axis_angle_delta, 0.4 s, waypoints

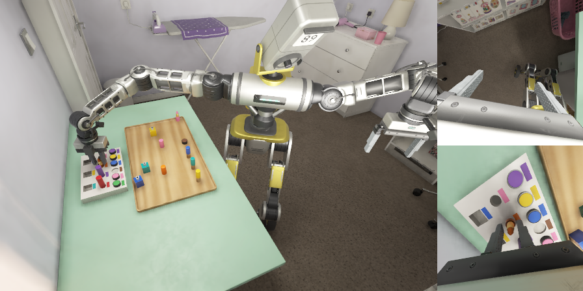R 286 -666 58, 0 0 -100, -24 97 0, 29. L 282 372 297, 0 0 -100, 0 -100 0, 110. Base. Camera 892 -83 781, -74 -10 -67, -15 99 3

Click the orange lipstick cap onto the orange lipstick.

right position: -0.5 4.2 5.1; rotation: -0.09 0.98 0.16 0.1
left position: 0.0 0.0 0.0
